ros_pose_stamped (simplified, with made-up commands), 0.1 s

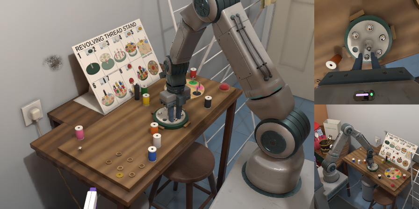R 464 -179 831, -1 0 -100, -41 -91 1, 24. Camera -14 781 1580, 42 -73 -54, -86 -50 0
pose: {position: {x: 0.4640, y: -0.1791, z: 0.8312}, orientation: {x: 0.978, y: -0.210, z: -0.004, w: 0.003}}
gripper: {position: 0.0241}

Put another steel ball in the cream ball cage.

pose: {position: {x: 0.4639, y: -0.1790, z: 0.8313}, orientation: {x: 0.978, y: -0.210, z: -0.004, w: 0.003}}
gripper: {position: 0.0283}
